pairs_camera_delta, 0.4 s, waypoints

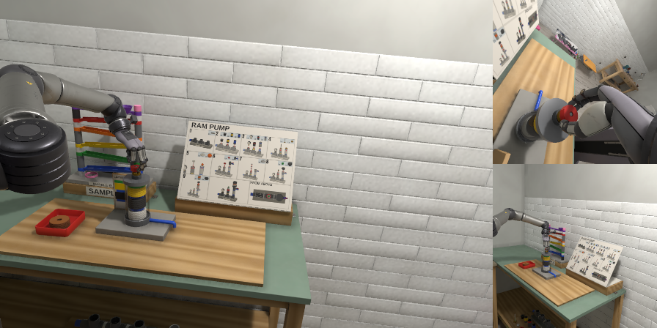R -347 7 1010, -9 93 34, 82 26 -50, 27, tips 13 21 104, 20 60 105, 5 61 105, -8 34 52. Base. Camera 611, 9 -94 -34

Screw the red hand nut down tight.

position x=+1 y=+0 z=+1 rotation rx=-5.1 ry=+56.0 rz=+20.7 grip=-15 thumb thumb_x=+1 thumb_y=+11 thumb_z=-3 index index_x=-1 index_y=-5 index_z=-1 middle middle_x=+0 middle_y=-8 middle_z=-3 ring ring_x=+0 ring_y=+0 ring_z=-3 | base forward=+0 left=+0 turn_left=+0.0
